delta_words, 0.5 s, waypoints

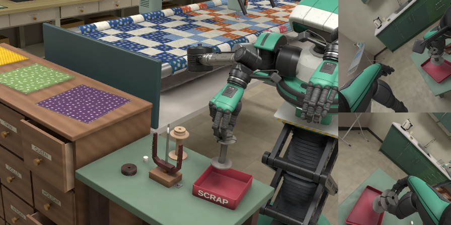R 199 576 1105, -1 100 0, -61 0 -80, 31, tips 15 23 124, 24 69 125, 6 69 125, -10 42 56, -22 41 51. L 420 472 1066, 0 100 0, 56 0 83, 96, tips 15 12 123, 21 -106 124, 4 -106 125, -13 -107 122, -28 -104 102. Base. Camera 780, 2 43 90, 100 -6 0

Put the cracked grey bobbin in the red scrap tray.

R right 12 down 84 near 4 tipaway 0 close 15t502517496i499490497m500493498r500500500l500500500 L right 0 B500500500
